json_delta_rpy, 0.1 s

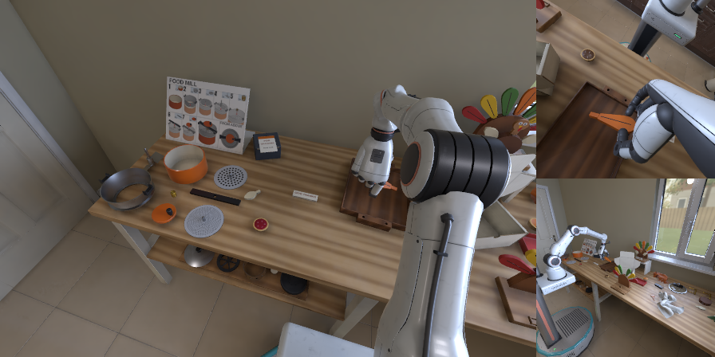R 699 -17 960, 42 -13 -90, -90 9 -43, 20, tips 24 38 155, 24 93 157, 9 64 89, -14 60 80, -31 59 72. Base. Camera 20 179 1599, 66 19 -72, 28 -96 0

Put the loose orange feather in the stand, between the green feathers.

{"arm": {"position": {"x": -8.1, "y": -17.3, "z": 7.9}, "rotation": {"roll": 2.5, "pitch": -0.1, "yaw": -3.3}, "grip": 0.03}}
